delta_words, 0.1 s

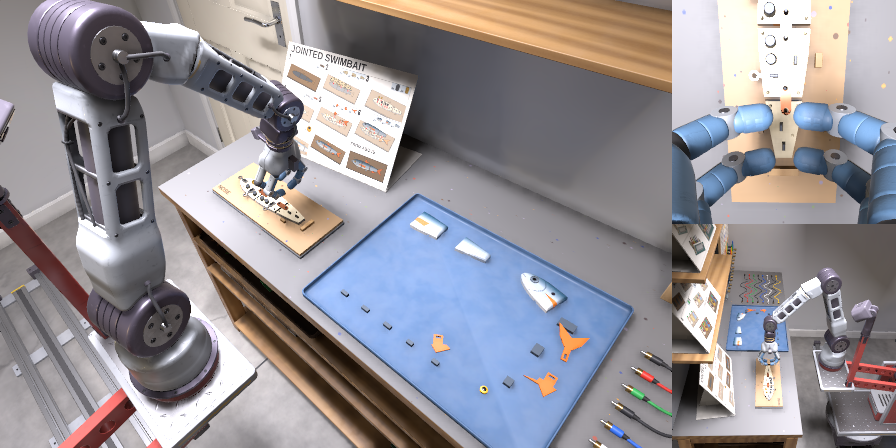R -199 704 814, -17 97 15, 69 1 73, 13, tips 18 -14 131, 18 15 131, -18 14 131, -18 -15 131. Base. Camera 806, -7 72 69, 100 9 0

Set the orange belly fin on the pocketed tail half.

R right 0 tipaway 0t500500500i500500500m500500500r500501500 B500452500
